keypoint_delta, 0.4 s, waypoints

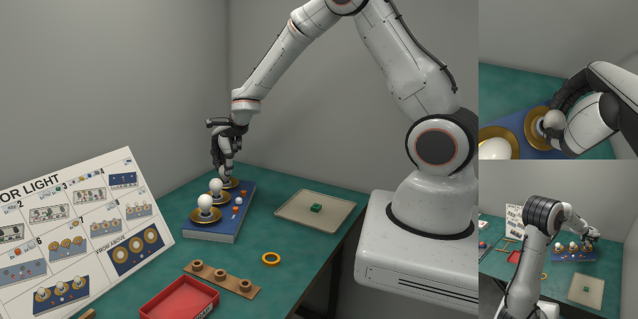R -58 490 1137, 0 100 0, -41 0 91, 34, tips 22 37 176, 34 91 178, 9 94 178, -14 61 80, -31 59 72. Base. Camera 594, 0 37 93, 100 1 0

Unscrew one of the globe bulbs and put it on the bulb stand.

R502501500501500496499500505t500499500i500501500m500501500r500500500l501499501 B500500500
